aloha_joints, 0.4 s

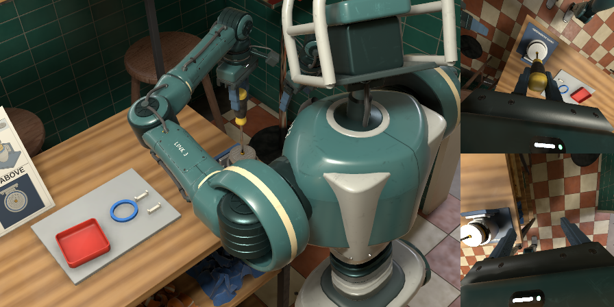R joints 32 56 -30 117 -123 94 35, 447 -299 194, 28 3 -96, 8 -100 0, 90. L joints 89 -3 -78 75 87 -102 95, 436 -92 305, -2 0 -100, -30 95 0, 29. Torso joints 482. Base. Camera -403 612 1172, 57 -45 -69, -66 -75 -5
[1.549, -0.057, -1.357, 1.310, 1.510, -1.776, 1.664, 0.26, 0.551, 0.976, -0.529, 2.042, -2.148, 1.645, 0.606, 0.82, 0.482, 0.000, 0.000, 0.000]

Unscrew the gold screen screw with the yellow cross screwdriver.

[1.530, -0.049, -1.340, 1.328, 1.489, -1.777, 2.366, 0.00, 0.546, 0.976, -0.532, 2.039, -2.153, 1.638, 0.605, 0.82, 0.485, 0.000, 0.000, 0.000]
